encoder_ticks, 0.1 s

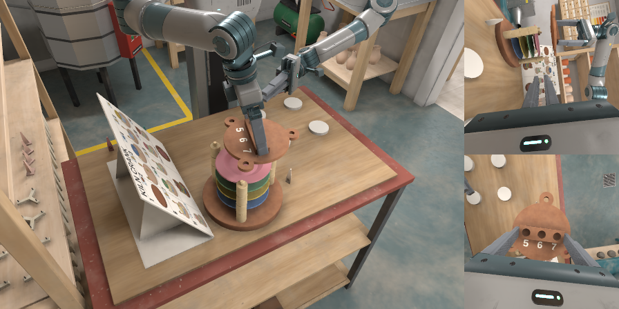R joints 98 32 -89 56 -78 90 -50, 786 -279 1093, 6 21 -98, 96 -27 0, 116. L joints 74 33 -109 119 128 28 30, 557 -106 1005, 40 -91 -6, 2 -5 100, 14. Torso joints 733. Base. Camera 1323 -612 1640, -64 32 -70, 45 89 -1
3163,2409,1033,2681,1163,3070,1481,116,2890,2427,808,3399,3504,2371,2391,14,733,0,0,2048

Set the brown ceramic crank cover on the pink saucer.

3139,2428,1039,2594,1163,3102,1240,106,2889,2427,808,3399,3504,2371,2391,14,733,0,0,2048
